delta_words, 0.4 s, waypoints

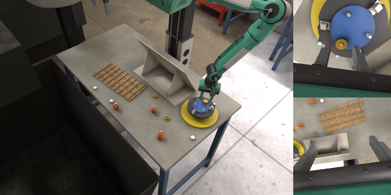R -232 623 1109, 0 100 0, -65 0 76, 110. L 335 1051 882, 0 100 0, -96 0 28, 44. Base. Camera 2023, 0 76 65, 100 1 0

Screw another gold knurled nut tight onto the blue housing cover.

R away 1 tipaway 0 L left 46 up 26 near 12 ccw 12 close 1 B500500500
